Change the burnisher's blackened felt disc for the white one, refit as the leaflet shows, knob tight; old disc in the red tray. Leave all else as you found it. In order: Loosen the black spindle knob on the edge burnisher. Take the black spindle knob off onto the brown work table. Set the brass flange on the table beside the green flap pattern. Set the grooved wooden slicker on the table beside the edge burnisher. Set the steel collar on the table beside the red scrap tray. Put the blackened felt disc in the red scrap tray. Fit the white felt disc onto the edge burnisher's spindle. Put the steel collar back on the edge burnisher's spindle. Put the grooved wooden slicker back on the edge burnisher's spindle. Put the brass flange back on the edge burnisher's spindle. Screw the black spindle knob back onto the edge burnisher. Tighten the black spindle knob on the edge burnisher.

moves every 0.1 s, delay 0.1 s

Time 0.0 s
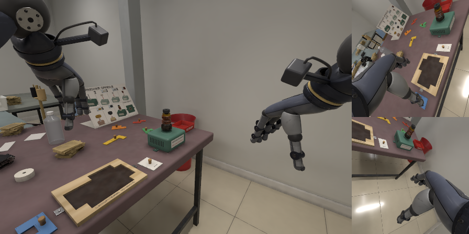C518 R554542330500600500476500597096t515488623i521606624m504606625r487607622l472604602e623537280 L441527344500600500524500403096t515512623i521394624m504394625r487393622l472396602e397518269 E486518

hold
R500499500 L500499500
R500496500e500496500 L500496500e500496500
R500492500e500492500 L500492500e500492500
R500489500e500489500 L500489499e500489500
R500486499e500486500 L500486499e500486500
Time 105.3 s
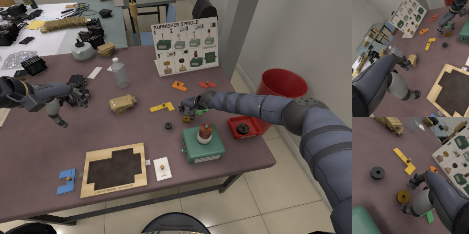C553 R516665378500600500440500580050t515514625i524579626m506580625r490540566l479539560e579578309 L423595328500600500466500406064t515493625i524414626m506414625r490460566l478461560e361549245 E502553

hold
R500509500
R500518500
R500519500
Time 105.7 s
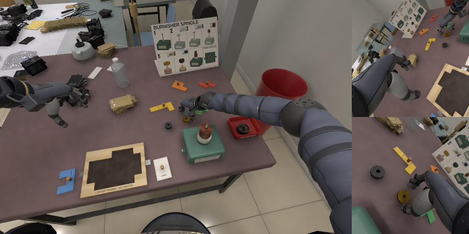C553 R516670378500600500440500580050t515514625i524579626m506580625r490540566l479539560e577580308 L423595328500600500466500406064t515493625i524414626m506414625r490460566l478461560e361549245 E502553

R500513500501499500500t500504500i500496500m500496500
R500508500t500512500i500488500m500488500
R500504500500500500500t500505500i500498500m500498500r500500499l500500499
Rt500511498i499495499m500496499r500500497l500500498
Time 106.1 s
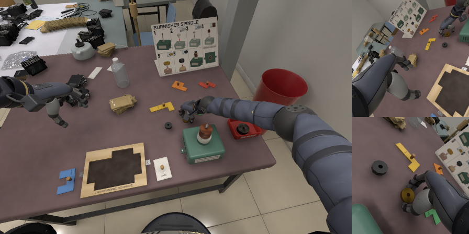C553 R516672379500600500440500580038t515520625i524573626m506573625r490540566l479539559e575583308 L423595328500600500466500406064t515493625i524414626m506414625r490460566l478461560e361549245 E502553

Rt501516496i499494498m500495498l500500497
Rr500500497l501500497
Rt501515497i499491499m500492498r500500497
R500499500r500500497l501501497
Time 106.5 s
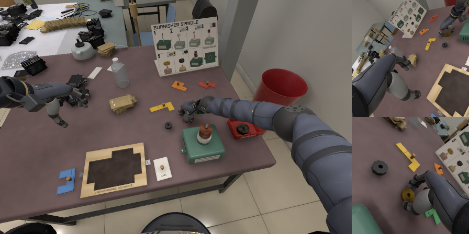C553 R515672378500600500440500580033t515523624i524572625m506572625r490540562l479539556e575583308 L423595328500600500466500406064t515493625i524414626m506414625r490460566l478461560e361549245 E502553

R501489500t501515497r500500497
R501475500t501513497m500493498r500500497l500500498
R500459500t501511498i500493499m500495499r500501497l500500498e518473506
R499450499e519467506
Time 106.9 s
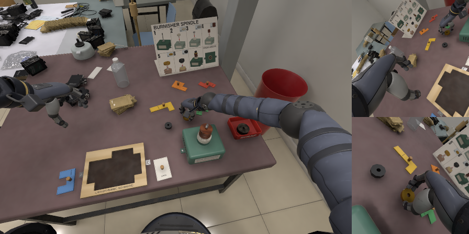C553 R516662378500600500440500580034t515523624i524572626m506572625r491540558l479539553e580576309 L423595328500600500466500406064t515493625i524414626m506414625r490460566l478461560e361549245 E502553

R500446499t501513497i499493498m500494498l500501499e519467504
R501446499t501515497i499492498m500493498r499501499l500501499e518469502
R502447495t501516496m500492498r499501499e518470500
R504448489i499492498l500501499e520470497
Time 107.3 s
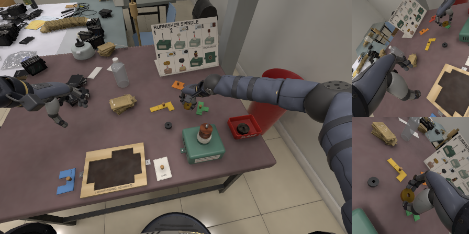C553 R516636377500600500440500580033t515523624i524571625m506571625r490542557l479541552e589562310 L423595328500600500466500406064t515493625i524414626m506414625r490460566l478461560e361549245 E502553

R508452479r500501499
R512459470
R515469462
R517478456
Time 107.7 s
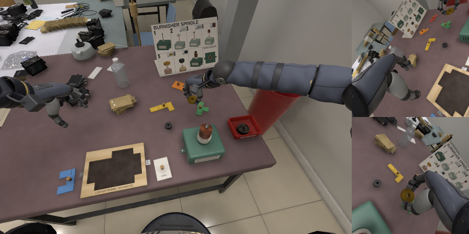C553 R521621365500600501440499580033t515523624i524571625m506571625r490542556l478541551e601553304 L423595328500600500466500406064t515493625i524414626m506414625r490460566l478461560e361549245 E502553

R519488452e532491477
R519494452e531494475
R517499454e528499475
R515502460e522501478
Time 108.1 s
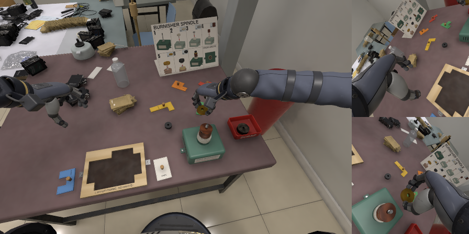C553 R528617345500600501440499580033t515523624i524571625m506571625r490542556l478541551e615550293 L423595328500600500466500406064t515493625i524414626m506414625r490460566l478461560e361549245 E502553

R511509474
R505514487
R501511495
hold
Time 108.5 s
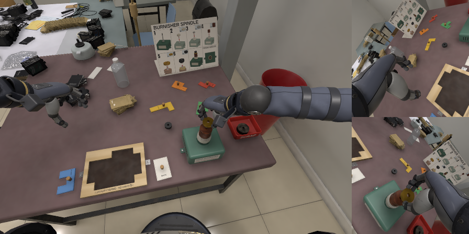C553 R531622337500600500440500580033t515523624i524571625m506571625r490542556l478541551e619553289 L423595328500600500466500406064t515493625i524414626m506414625r490460566l478461560e361549245 E502553

hold
hold
hold
R500501500
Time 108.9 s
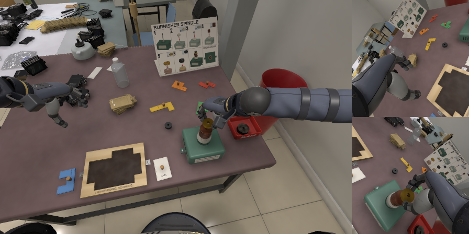C553 R531622337500600500440500580033t515523624i524571625m506571625r490542556l478541551e619553289 L423595328500600500466500406064t515493625i524414626m506414625r490460566l478461560e361549245 E502553

R499502500
R499504500
R500505500t502516496m499492497r500501500
R500505499
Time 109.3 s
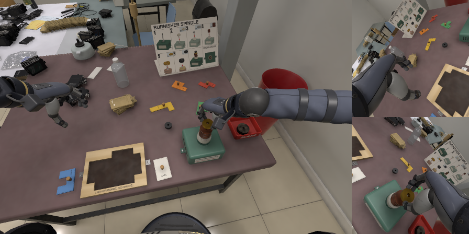C553 R531624337500600500440500580033t515523624i524571625m506571625r490543556l478541551e618554289 L423595328500600500466500406064t515493625i524414626m506414625r490460566l478461560e361549245 E502553

R500504500
R500502500
hold
hold
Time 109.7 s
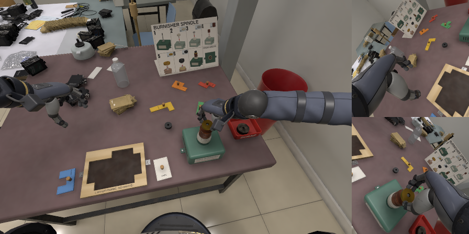C553 R531625337500600500440500580033t516523624i524571625m506571625r490543556l478541551e618554289 L423595328500600500466500406064t515493625i524414626m506414625r490460566l478461560e361549245 E502553

R500501500
R500506500
R500510500
R500511500
R500509500
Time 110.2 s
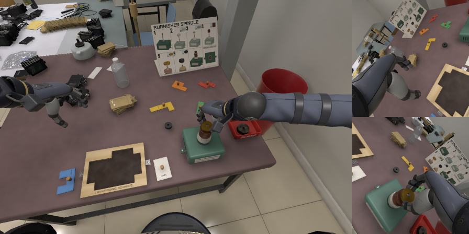C553 R531628337500600500440500580033t516523624i524571625m506571625r490543556l478541551e618557289 L423595328500600500466500406064t515493625i524414626m506414625r490460566l478461560e361549245 E502553

R500505499
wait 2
Rt500508498i499496499m500496499
Rt500499500i500499500m500499500
R501500500500499500500t500499500i500501500m500501500
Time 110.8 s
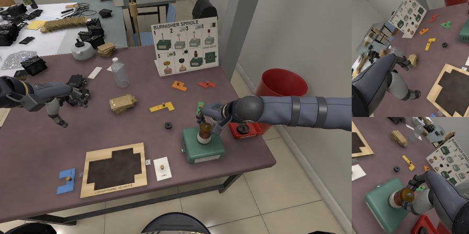C553 R531630337500600500440500580034t515522624i524571625m505571625r490543556l478541551e618557289 L423595328500600500466500406064t515493625i524414626m506414625r490460566l478461560e361549245 E502553

R501498500t500498500i500503500m500503500
R500487500t500497500i500504500m500504500
R499474500t500501500i500501500m500501500
R496470503500499500500t500497500i500502500m500502500r500499502l500499501e499480503
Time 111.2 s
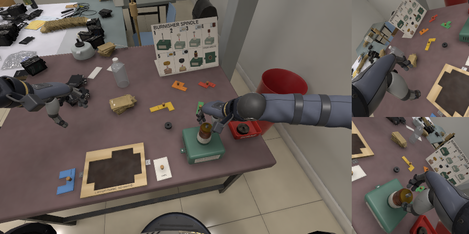C553 R531624337500600500439500579040t515519624i524575625m506575625r490543556l478541551e618554289 L423595328500600500466500406064t515493625i524414626m506414625r490460566l478461560e361549245 E502553

R490474508500497500500r500497504l500499503
R478488516500493500500m501502500r500497505l501497504
R467501524500490500500r500499506l501499505
R460509530500488500500
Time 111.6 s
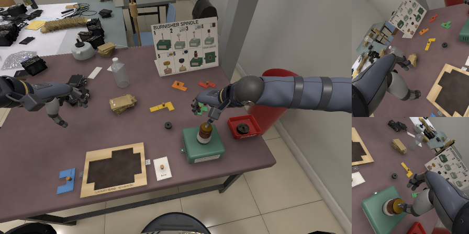C553 R522618344500600500432500573044t515517624i524576625m506576625r490540562l479539556e611550297 L423595328500600500466500406064t515493625i524414626m506414625r490460566l478461560e361549245 E502553

R458512532500488500500r500501503l500500503
R458515531500487500500r500500502
R459520529501486500500l500500502e453511525
R463528527501485501500
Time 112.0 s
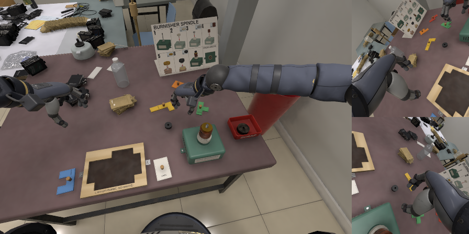C553 R504625357501600499419501558044t515517624i524576625m506577625r490540565l479539559e592553309 L423595328500600500466500406064t515493625i524414626m506414625r490460566l478461560e361549245 E502553

R469536524501486501500r500500501
R477545518501488500500
R484551512501490500500
R492553507500491501500
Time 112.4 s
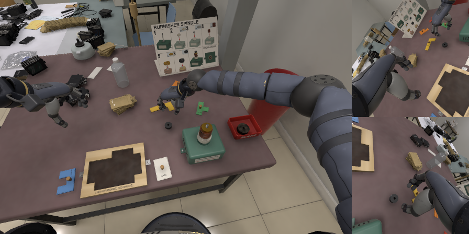C553 R492646366500600500408500540044t515517624i524576625m506577625r490540566l479539560e575569313 L423595328500600500466500406064t515493625i524414626m506414625r490460566l478461560e361549245 E502553

R497552503500492500500e476538492
R500543500501494500500e482529492
R501530500501496500500e488520493
R501515500
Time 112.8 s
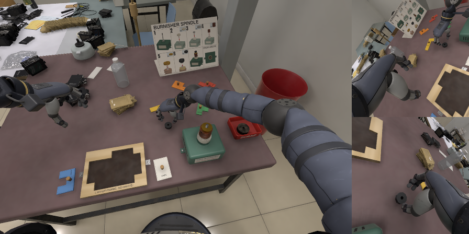C553 R492661367500600500406500533044t515517624i524576625m506577625r490540566l479539560e567582310 L423595328500600500466500406064t515493625i524414626m506414625r490460566l478461560e361549245 E502553

R500505499
hold
hold
R501508500
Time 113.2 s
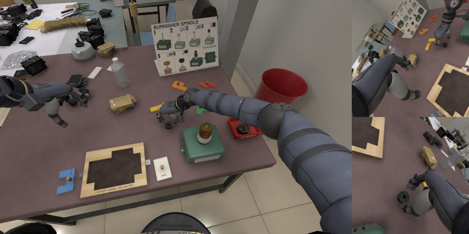C553 R492663367500600500405500533044t515517624i524576625m506577625r490540566l479539560e566583310 L423595328500600500466500406064t515493625i524414626m506414625r490460566l478461560e361549245 E502553

R502517501
R501518500
R500513500t500504500i500496500m500496500
R500508500t500512500i500488500m500489500
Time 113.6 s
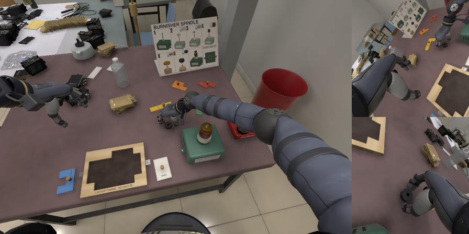C553 R492669367500600500405500533043t515518624i524575625m506576625r490540566l479539560e562587308 L423595328500600500466500406064t515493625i524414626m506414625r490460566l478461560e361549245 E502553

R500504500m500489500
Rt500501500i499499500m500499500
Rt501507498i499499499m500499499r500500498l500500499
Rt501514496i499496498m499496497r500500497l501500497
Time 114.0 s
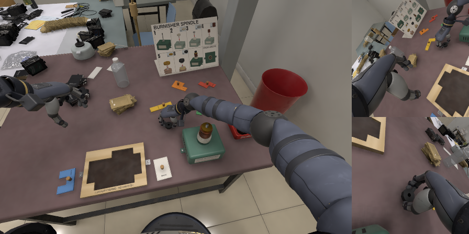C553 R492670367500600500405500533032t515523624i524570625m507570625r490540566l479539559e562588307 L423595328500600500466500406064t515493625i524414626m506414625r490460566l478461560e361549245 E502553

Rt501511498i499496499m500497499
R500498500t501510498i499493499m500495499r500500497l501501497
R500488500r500500497
R500475500500498500500t500510498l500500498
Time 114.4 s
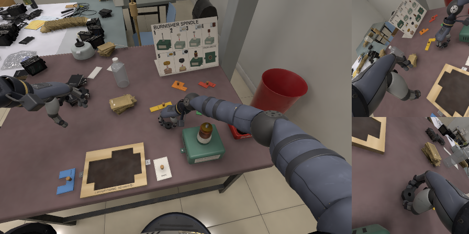C553 R492668367500600500405500533030t516525624i524570625m506570625r490540562l479540556e563587308 L423595328500600500466500406064t515493625i524414626m506414625r490460566l478461560e361549245 E502553

R501464500500487500500r500500497l500500498
R500459500500475500500e498482508
R500457500500468501500t501511497m500495498r500501497l500501498e487481510
R499456500500465501500t501513497i499493498m500494498l500501498
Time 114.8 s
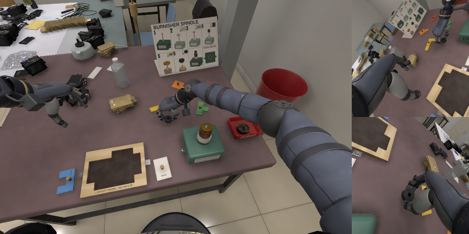C553 R492652367500600501400500501030t515524624i524569625m506569625r491541559l479540553e563579311 L423595328500600500466500406064t515493625i524414626m506414625r490460566l478461560e361549245 E502553

R500457499499464500500t501515497i499492498m500493498r499501498
R502459498499465500500t501516496l500501499
R504462496499465500500i499492498r499501499l500501499
R508466494500464500500
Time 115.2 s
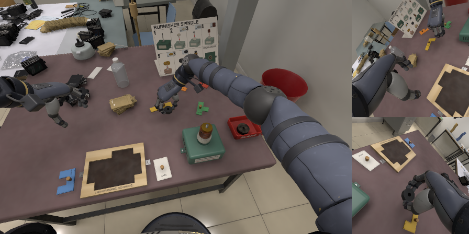C553 R494633366500600501417500445029t515525624i524569625m506569625r490542557l478542551e549570314 L423595328500600500466500406064t515493625i524414626m506414625r490460566l478461560e361549245 E502553

R511470491500464500500
R513473488499465499500
R515477486499465499500e470483495
R517481486500465499500e493490501
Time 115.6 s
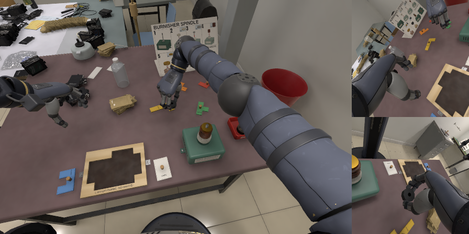C553 R500622361500600501456501410029t515525624i524569625m506569625r490542556l478542551e534562314 L424595328500600500466500406064t515493625i524414626m506414625r490460566l478461560e362549245 E502553

R519486486500466499500e520493507
R520489485499468500500r500501499e532493508
R524493482498468499500e533493507
R525493481499466500500
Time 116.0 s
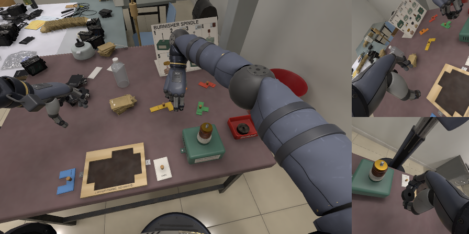C553 R508617354500600500504500400029t515525624i524569625m506569625r490543556l478542551e545558316 L423595328500600500466500406064t515493625i524414626m506414625r490460566l478461560e361549245 E502553

R527495479499465500500
R528497478500465500500e536485503
R530498478500465500500e535480501
R531499478499466500500e533482499
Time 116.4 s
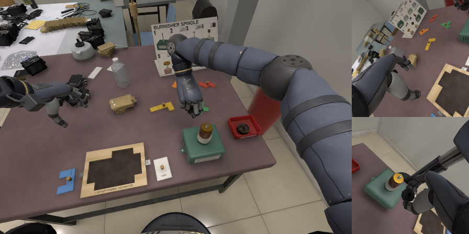C553 R519616346500600501549501413029t515525624i524569625m506569625r490543556l478542551e562553317 L423595328500600500466500406064t515493625i524414626m506414625r490460566l478461560e361549245 E502553

R528500479499467500500e529484498
R524502482499469499500e525486496
R517506487499478499500e513490498
R509512493499490500500e504491499
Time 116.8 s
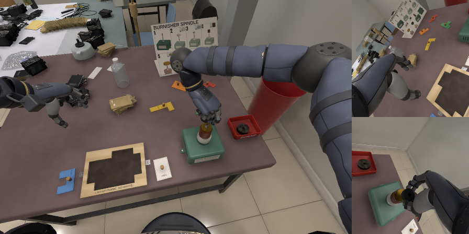C553 R530618338500600500582500442029t515525624i524569625m506569625r490543556l478542551e572547316 L423595328500600500466500406064t515493625i524414626m506414625r490460566l478461560e361549245 E502553

R504511497499497500500t501514497e499495500
Rt501510498i499494499m500495499
hold
hold
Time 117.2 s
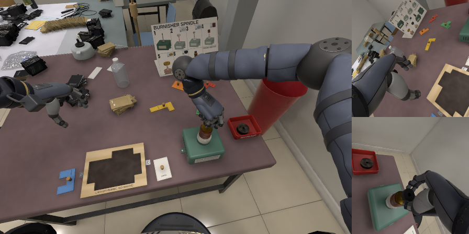C553 R531621338500600500582500443030t515524624i524570625m506569625r490543556l478542551e572545316 L423595328500600500466500406064t515493625i524414626m506414625r490460566l478461560e361549245 E502553

hold
R500501499
R499503499
R499504499
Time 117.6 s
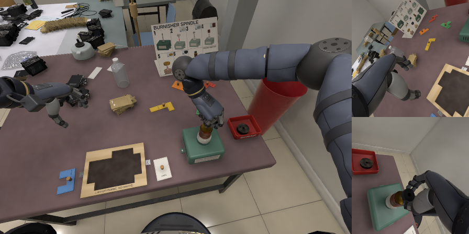C553 R531621337500600500582500443030t515524624i524570625m506569625r490543556l478542551e572546316 L423595328500600500466500406064t515493625i524414626m506414625r490460566l478461560e361549245 E502553

R500504499
R501505499
R501506500
R500506500
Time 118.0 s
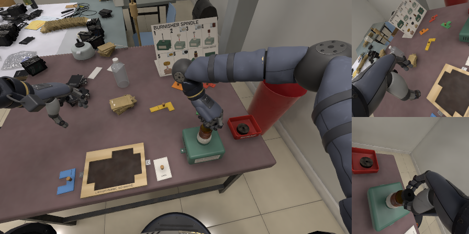C553 R531624337500600500582500443030t515524624i524569625m506569625r490543556l478542551e572547316 L423595328500600500466500406064t515493625i524414626m506414625r490460566l478461560e361549245 E502553

R500506499
R500504500
R500502499t500512497
Rt500514497i499493499m499495498
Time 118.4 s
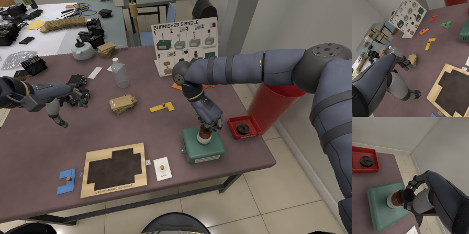C553 R531625337500600500582500443030t516524624i524569625m506569625r490543556l478542551e572548316 L423595328500600500466500406064t515493625i524414626m506414625r490460566l478461560e361549245 E502553

Rt500515496i499492498m499494497
Rt500516496
R500500500m500494498
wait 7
R500501499500523500500
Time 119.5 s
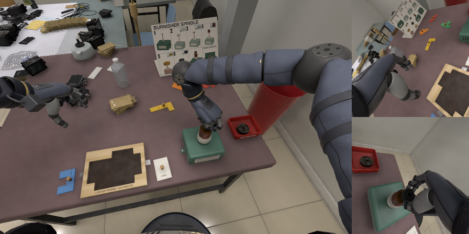C553 R530625337500600500580500440029t515525624i524569625m506569625r490543556l478542551e571548316 L423595328500600500466500406064t515493625i524414626m506414625r490460566l478461560e361549245 E502553

R501502499500546500500t500510498i500495499m500496499e510512498
R501502499500553500500t500512498i499494499
R501502499500554500500t501514497i499493499m500495499e523510494
R500502499500555500500t501517496i499493498m500494498
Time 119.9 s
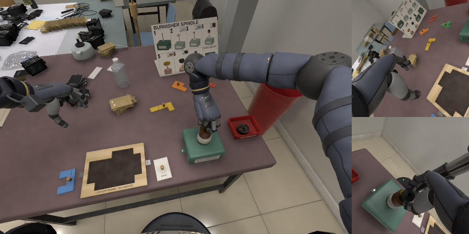C553 R531625337500600500512500401029t514524624i524568625m506569625r490543556l478542551e578552314 L423595328500600500466500406064t515493625i524414626m506414625r490460566l478461560e361549245 E502553

R500502499500555501500t502517496e536506488
R500502499500555501500
R500502499500555501500e544503480
R500502499500554501500
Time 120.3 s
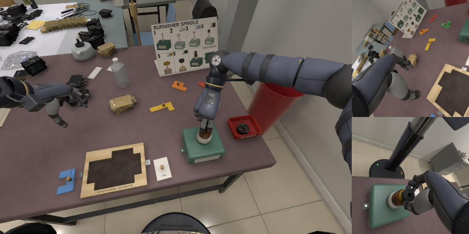C553 R531625338500600501435501424029t514524624i524568625m506568624r490543556l478542551e594554308 L423595328500600500466500406064t515493625i524414626m506414625r490460566l478461560e361549245 E502553

R500502499500554500500e541495475
R500502499500555500500 Le500498501
R500502499500554501500e535486474
R500501499500545502500
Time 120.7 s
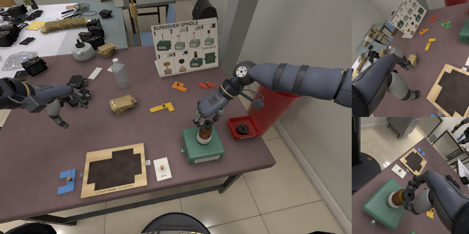C553 R531624338501600500400501493029t513524624i524568625m506569624r490543556l478542551e610549297 L423594328500600500466500406064t515493625i524414626m506414625r490460566l478461560e361548245 E502553

R500502499500536501500e513479488
R500502500500532500500t504516496
R500502499500529500500e495467501
R500502499500525500500e495472501
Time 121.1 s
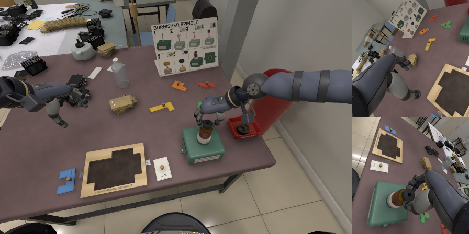C553 R531625338500600500406501534029t514525624i524569625m506569624r490543556l478542551e613539294 L423595328500600500466500406064t515493625i524414626m506414625r490460566l478461560e361549245 E502553

R500502499500522500500e498488500
R499502498500521500500
R499502499500521500500
R500502499500525500500
